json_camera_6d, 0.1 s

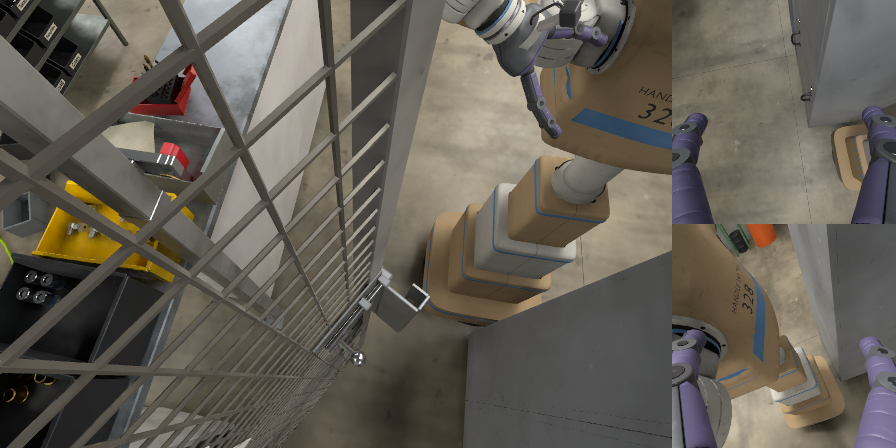R 352 -205 540, 84 40 36, -44 90 2, 126, tips 0 -74 146, 0 74 147. L 1115 -68 446, -7 88 48, -95 -21 25, 126, tips 0 75 146, 0 -74 147. Camera 1894, -5 -39 -92
{"right": {"position": [0.352, -0.205, 0.540], "rotation": [0.312, 0.174, -0.934, -0.436, 0.900, 0.022], "gripper": 0.126, "thumb": [0.000, -0.074, 0.146], "index": [0.000, 0.074, 0.147]}, "left": {"position": [1.115, -0.068, 0.446], "rotation": [-0.315, 0.434, -0.844, -0.947, -0.206, 0.248], "gripper": 0.126, "thumb": [0.000, 0.075, 0.146], "index": [0.000, -0.074, 0.147]}}

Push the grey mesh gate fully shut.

{"right": {"position": [0.352, -0.205, 0.540], "rotation": [0.312, 0.174, -0.934, -0.436, 0.900, 0.022], "gripper": 0.126, "thumb": [0.000, -0.073, 0.146], "index": [0.000, 0.073, 0.147]}, "left": {"position": [1.115, -0.068, 0.445], "rotation": [-0.315, 0.434, -0.844, -0.947, -0.206, 0.248], "gripper": 0.126, "thumb": [0.000, 0.075, 0.146], "index": [0.000, -0.074, 0.147]}}
